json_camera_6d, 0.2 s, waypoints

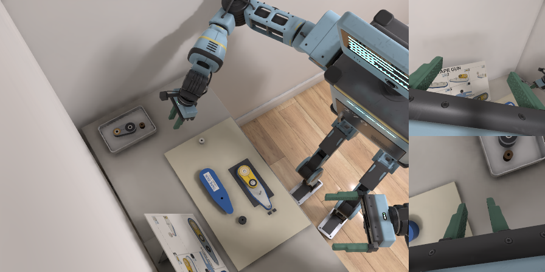R -108 -53 1535, -37 58 72, -42 -80 42, 34. L 298 196 979, -100 3 8, 2 -83 55, 110. Base. Camera 1444, -2 -46 -89
{"right": {"position": [-0.108, -0.053, 1.535], "rotation": [-0.826, 0.148, -0.545, -0.422, -0.802, 0.423], "gripper": 0.034}, "left": {"position": [0.298, 0.196, 0.979], "rotation": [-0.082, -0.551, -0.830, 0.019, -0.834, 0.552], "gripper": 0.110}, "base": [0.000, 0.000, 0.000]}

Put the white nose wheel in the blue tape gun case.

{"right": {"position": [-0.050, -0.036, 1.532], "rotation": [-0.822, 0.174, -0.542, -0.446, -0.788, 0.424], "gripper": 0.034}, "left": {"position": [0.297, 0.196, 0.979], "rotation": [-0.082, -0.551, -0.830, 0.018, -0.834, 0.552], "gripper": 0.110}, "base": [0.000, 0.000, 0.000]}
